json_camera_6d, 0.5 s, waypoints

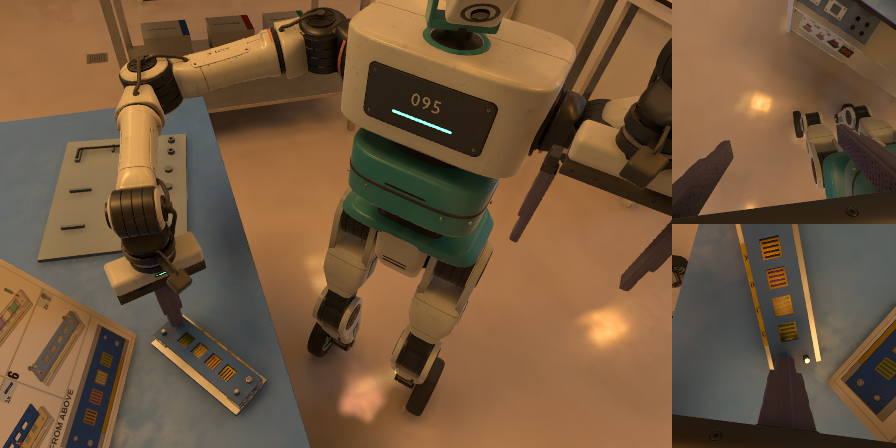R -276 158 777, -7 67 73, -82 37 -42, 0. L 300 37 577, -8 67 74, -86 -42 29, 128. Base. Camera 745, 7 -67 -74
{"right": {"position": [-0.276, 0.158, 0.777], "rotation": [0.560, 0.638, -0.529, -0.825, 0.373, -0.425], "gripper": 0.000}, "left": {"position": [0.300, 0.037, 0.577], "rotation": [-0.506, 0.609, -0.611, -0.859, -0.419, 0.294], "gripper": 0.128}, "base": [0.000, 0.000, 0.000]}

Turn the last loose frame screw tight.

{"right": {"position": [-0.276, 0.163, 0.779], "rotation": [0.546, 0.641, -0.539, -0.835, 0.366, -0.411], "gripper": 0.000}, "left": {"position": [0.297, 0.040, 0.575], "rotation": [-0.507, 0.612, -0.607, -0.859, -0.418, 0.295], "gripper": 0.128}, "base": [-0.001, 0.000, 0.001]}
